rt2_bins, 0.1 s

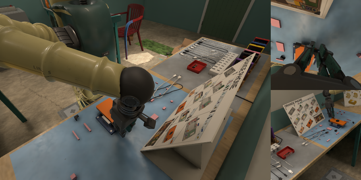R 726 -297 66, -26 -1 -97, 0 -100 1, 17. Base. Camera 947 -449 480, -53 52 -67, 70 71 -1

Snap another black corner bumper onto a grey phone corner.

0 128 128 126 128 128 128 234 128 128 128
